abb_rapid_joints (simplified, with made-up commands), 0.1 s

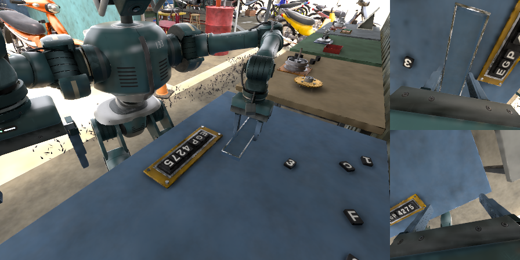R joints 123 64 -102 102 -72 104 -141, 417 -329 212, 0 1 -100, 0 -100 -1, 110. L joints 107 44 -104 108 -80 85 -8, 438 176 88, 0 1 -100, -94 -34 0, 55. Torso joints 262. Base. Camera 735 -273 468, -63 51 -59, 61 79 3
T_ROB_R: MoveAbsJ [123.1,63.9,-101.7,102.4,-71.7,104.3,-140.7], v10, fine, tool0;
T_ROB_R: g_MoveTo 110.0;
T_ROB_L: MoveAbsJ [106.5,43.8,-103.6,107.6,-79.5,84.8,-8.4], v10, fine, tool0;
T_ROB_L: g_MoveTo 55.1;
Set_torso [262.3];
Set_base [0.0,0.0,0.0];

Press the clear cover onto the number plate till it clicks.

T_ROB_L: MoveAbsJ [106.2,38.8,-102.0,113.0,-78.7,83.9,0.5], v400, fine, tool0;
T_ROB_L: g_MoveTo 45.5;
Set_base [0.1,-0.1,0.0];
